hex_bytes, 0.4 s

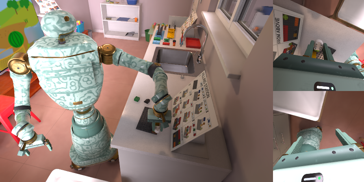R -556 861 472, 0 100 0, -96 0 -27, 110. L 120 667 495, 1 100 -1, -100 1 8, 30. Base. Camera 1196, 1 64 77, 100 -1 0

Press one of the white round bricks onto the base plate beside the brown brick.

8008008008008008000004EFB2E85880E80CA27D04800800800
